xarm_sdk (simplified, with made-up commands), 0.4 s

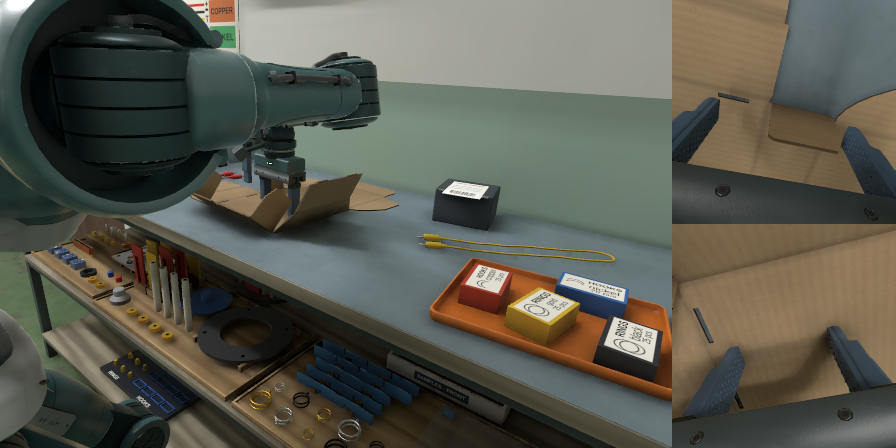R 487 74 15, 1 0 -100, 5 100 0, 75. L 596 234 49, 0 0 -100, 100 -4 0, 110. Base. Camera -111 -560 307, 73 59 -34, 64 -77 4
right.set_servo_cartesian([486.6, 73.8, 14.8, 179.9, 0.3, 176.9])
right.set_gripper_position(581)
left.set_servo_cartesian([596.1, 234.2, 49.1, 179.8, 0.0, 87.7])
left.set_gripper_position(850)
base.move(0.0, 0.0, 0.0)

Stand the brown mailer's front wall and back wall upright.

right.set_servo_cartesian([485.5, 73.6, 0.9, 179.8, -0.1, 177.3])
right.set_gripper_position(582)
left.set_servo_cartesian([584.7, 234.8, 56.6, 179.8, 0.0, 87.2])
base.move(0.0, 0.1, 0.0)
